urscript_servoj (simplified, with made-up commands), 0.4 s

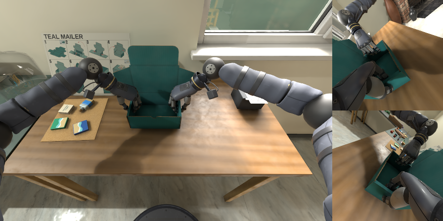R joints 79 35 -84 89 105 -61 -43, 534 -57 841, 0 0 -100, 0 100 0, 8, tips 15 35 125, 21 57 126, 4 58 125, -13 57 122, -28 56 110. L joints 67 44 -66 89 102 -73 -52, 534 151 840, 1 0 -100, 1 100 0, 8, tips 14 -33 125, 18 -56 125, 4 -57 125, -13 -56 122, -29 -56 110. Torso joints 591. Base. Head 0 49. Camera 128 0 1300, 66 0 -75, 0 -100 0
right: servoj([1.3808, 0.6091, -1.4616, 1.5468, 1.8386, -1.0638, -0.7528])
right: rq_move(235)
right: set_thumb([0.015, 0.035, 0.125])
right: set_index([0.021, 0.057, 0.126])
right: set_middle([0.004, 0.058, 0.125])
right: set_ring([-0.013, 0.057, 0.122])
right: set_little([-0.028, 0.056, 0.110])
left: servoj([1.1728, 0.7717, -1.1529, 1.5595, 1.7840, -1.2760, -0.9143])
left: rq_move(234)
left: set_thumb([0.014, -0.033, 0.125])
left: set_index([0.018, -0.056, 0.125])
left: set_middle([0.004, -0.057, 0.125])
left: set_ring([-0.013, -0.056, 0.122])
left: set_little([-0.029, -0.056, 0.110])
set_torso([0.591])
set_base([0.000, 0.000, 0.0000])
set_head([0.0001, 0.8512])

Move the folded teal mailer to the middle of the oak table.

right: servoj([1.3803, 0.6101, -1.4609, 1.5481, 1.8383, -1.0638, -0.7541])
right: rq_move(177)
right: set_thumb([0.015, 0.024, 0.124])
right: set_index([0.021, 0.069, 0.125])
right: set_middle([0.003, 0.069, 0.125])
right: set_ring([-0.013, 0.070, 0.122])
right: set_little([-0.028, 0.073, 0.109])
left: servoj([1.1710, 0.7731, -1.1529, 1.5598, 1.7836, -1.2735, -0.9093])
left: rq_move(174)
left: set_thumb([0.015, -0.023, 0.124])
left: set_index([0.018, -0.070, 0.125])
left: set_middle([0.004, -0.069, 0.125])
left: set_ring([-0.012, -0.069, 0.121])
left: set_little([-0.028, -0.072, 0.109])
set_base([0.000, 0.000, -0.0001])
